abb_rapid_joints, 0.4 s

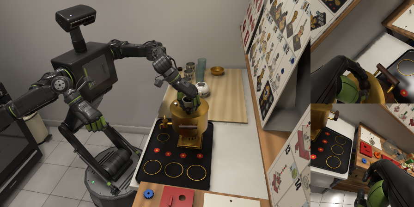R joints 100 81 -77 133 -102 83 -128, 392 -301 257, 0 0 -100, 100 0 0, 8, tips 17 31 106, 18 64 108, 7 43 74, -10 41 66, -22 39 60. L joints 97 -1 -82 51 58 -84 63, 651 -15 249, -1 1 -100, -98 -21 1, 19, tips 12 -29 124, 24 -62 125, 7 -64 126, -10 -43 56, -22 -42 51. Torso joints 376. Base. Camera 1023 -708 827, -51 65 -56, 83 55 -12
T_ROB_R: MoveAbsJ [99.6,81.4,-76.8,132.9,-102.4,82.6,-128.3], vmax, fine, tool0;
T_ROB_R: g_MoveTo 7.5;
T_ROB_R: Set_thumb [17.5,30.8,106.2];
T_ROB_R: Set_index [17.6,63.6,107.8];
T_ROB_R: Set_middle [6.6,43.0,73.9];
T_ROB_R: Set_ring [-10.2,40.5,66.1];
T_ROB_R: Set_little [-21.7,38.8,59.5];
T_ROB_L: MoveAbsJ [96.8,-0.9,-82.3,50.9,57.8,-84.0,62.9], vmax, fine, tool0;
T_ROB_L: g_MoveTo 18.8;
T_ROB_L: Set_thumb [12.3,-28.9,124.1];
T_ROB_L: Set_index [23.8,-61.7,125.5];
T_ROB_L: Set_middle [6.8,-63.7,125.7];
T_ROB_L: Set_ring [-10.0,-42.6,56.1];
T_ROB_L: Set_little [-21.9,-42.1,50.7];
Set_torso [376.4];
Set_base [0.0,0.0,0.0];

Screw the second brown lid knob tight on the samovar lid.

T_ROB_R: g_MoveTo 7.7;
T_ROB_R: Set_thumb [16.8,30.7,106.9];
T_ROB_R: Set_index [17.6,63.5,107.7];
T_ROB_R: Set_middle [6.6,43.0,74.1];
T_ROB_R: Set_ring [-10.2,40.6,66.3];
T_ROB_R: Set_little [-21.5,38.8,59.5];
T_ROB_L: MoveAbsJ [96.8,-1.0,-82.3,50.8,57.9,-84.0,62.9], vmax, fine, tool0;
T_ROB_L: g_MoveTo 32.1;
T_ROB_L: Set_thumb [12.9,-21.0,124.2];
T_ROB_L: Set_index [24.2,-70.5,125.5];
T_ROB_L: Set_middle [6.8,-71.8,125.8];
T_ROB_L: Set_ring [-10.5,-42.1,56.5];
T_ROB_L: Set_little [-21.7,-41.1,52.8];
Set_base [0.0,-0.1,0.0];
